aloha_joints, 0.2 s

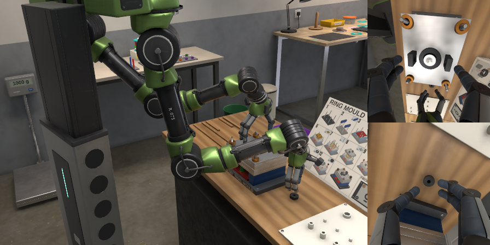R joints 41 3 106 32 -84 129, 452 -463 883, 0 0 -100, -97 -25 0, 36, tips 0 -27 145, 12 26 146, -12 26 147. L joints -53 38 74 -21 -84 -146, 486 -261 993, -10 4 -99, 96 -26 -10, 104, tips 0 61 146, 12 -60 147, -12 -60 147. Torso joints 661. Base. Camera -516 -1028 1611, 59 70 -41, 75 -66 -5
[-0.920, 0.658, 1.299, -0.358, -1.474, -2.546, 0.83, 0.000, 0.061, 0.146, 0.012, -0.060, 0.147, -0.012, -0.060, 0.147, 0.707, 0.061, 1.846, 0.557, -1.471, 2.252, 0.28, 0.000, -0.027, 0.145, 0.012, 0.026, 0.146, -0.012, 0.026, 0.147, 0.661, 0.000, 0.000, 0.000]

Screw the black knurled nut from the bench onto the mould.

[-0.920, 0.662, 1.297, -0.358, -1.476, -2.547, 0.82, 0.000, 0.060, 0.146, 0.012, -0.059, 0.147, -0.012, -0.059, 0.147, 0.707, 0.061, 1.847, 0.557, -1.472, 2.252, 0.28, 0.000, -0.027, 0.145, 0.012, 0.026, 0.146, -0.012, 0.027, 0.147, 0.661, 0.000, 0.000, 0.000]
